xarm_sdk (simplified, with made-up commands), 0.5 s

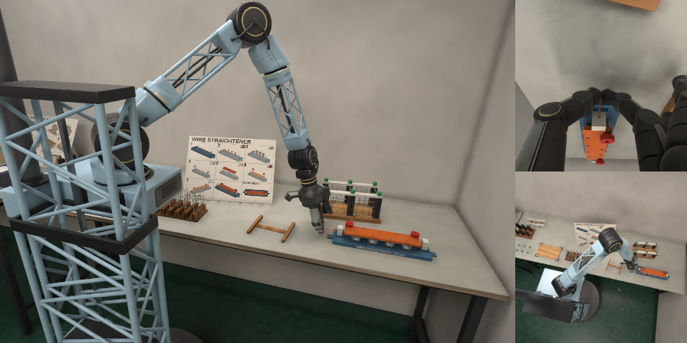R 420 -545 42, 1 -31 -95, 100 2 1, 0, tips 0 -12 176, 30 107 170, 0 10 178, -30 110 169. Base. Camera -631 -599 653, 90 26 -36, 29 -96 2
arm.set_servo_cartesian([419.7, -545.5, 41.9, 179.6, 18.1, 91.0])
arm.set_gripper_position(0)
arm.move_thumb(0.0, -12.1, 175.9)
arm.move_index(30.3, 107.2, 170.3)
arm.move_middle(0.0, 9.6, 178.1)
arm.move_ring(-30.3, 110.2, 168.8)
base.move(0.0, 0.0, 0.0)

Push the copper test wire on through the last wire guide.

arm.set_servo_cartesian([420.1, -548.1, 41.5, 179.6, 18.1, 91.0])
arm.move_thumb(0.0, -9.4, 174.1)
arm.move_index(30.3, 107.1, 170.4)
arm.move_middle(0.0, 4.4, 175.7)
arm.move_ring(-30.3, 115.2, 164.8)
base.move(0.1, 0.0, 0.0)
